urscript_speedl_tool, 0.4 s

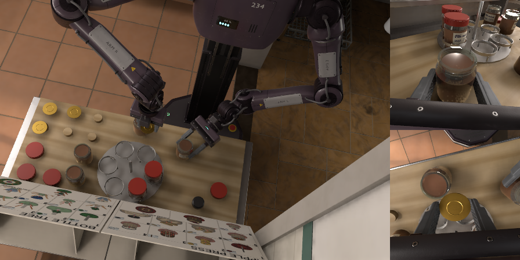R -4 1223 591, 0 100 0, 95 0 -30, 49. L 134 1300 544, -72 34 -60, -64 0 77, 57. Base. Camera 2227, 12 90 43, 99 -13 0

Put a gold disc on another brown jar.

speedl(in_tool([-0.016, 0.222, 0.009, 0.00, 0.00, -1.07]), a=5) # right
rq_move(172) # right
speedl(in_tool([0.000, -0.001, -0.001, 0.00, 0.00, 0.00]), a=5) # left
rq_move(154) # left
set_base([0.000, 0.000, 0.000])
